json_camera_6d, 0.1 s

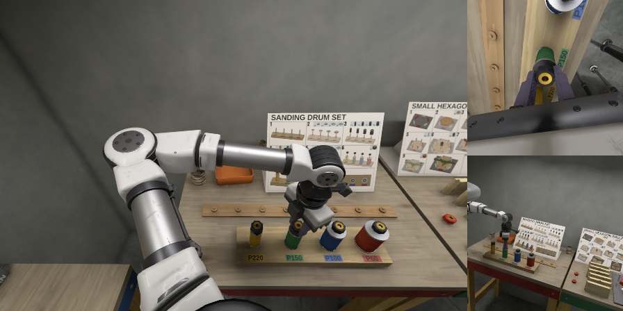R 174 189 547, -1 75 66, 43 60 -68, 29. Base. Head 0 41. Camera 632, 0 -75 -66
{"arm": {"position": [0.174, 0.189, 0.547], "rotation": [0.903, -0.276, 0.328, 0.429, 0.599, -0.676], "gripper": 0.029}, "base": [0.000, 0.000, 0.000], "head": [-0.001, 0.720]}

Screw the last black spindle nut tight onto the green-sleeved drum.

{"arm": {"position": [0.173, 0.187, 0.547], "rotation": [0.998, 0.044, -0.034, -0.054, 0.656, -0.753], "gripper": 0.000}, "base": [0.000, 0.000, 0.000], "head": [-0.002, 0.720]}
